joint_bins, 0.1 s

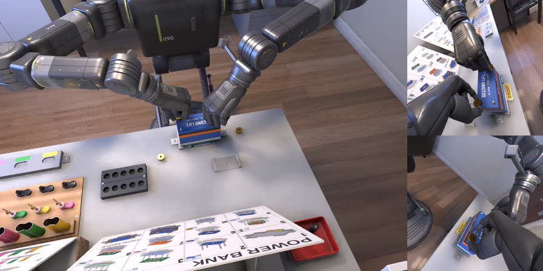R joints 107 43 -88 112 114 -61 -29, 415 -52 101, 0 0 -100, -8 100 0, 6, tips 15 32 124, 16 62 125, 7 44 66, -9 40 59, -21 39 53. L joints 128 40 -113 115 104 -41 5, 456 52 101, 0 0 -100, -42 91 0, 6, tips 15 -32 124, 16 -61 125, 7 -44 67, -10 -41 59, -21 -39 54. Torso joints 173. Base. Camera 899 -52 669, -57 8 -82, 19 98 -3

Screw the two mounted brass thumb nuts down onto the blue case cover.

134 131 122 139 107 136 170 0 128 128 128 128 128 128 128 128 127 128 129 127 128 129 127 116 127 141 116 146 112 87 0 128 128 128 128 128 128 128 128 128 128 128 127 128 128 127 128 128 128 128
